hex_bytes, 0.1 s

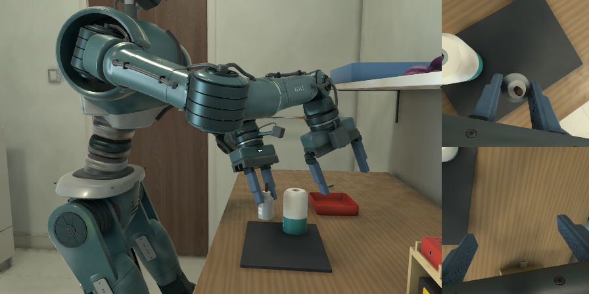R 267 183 796, 37 93 3, 87 -36 33, 100. L 105 243 854, 26 90 -34, -78 -1 -62, 33. Base. Camera 1129, 0 14 99, 100 0 0

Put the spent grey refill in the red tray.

8008008008008008001688017FB7F9800800800B99800800800
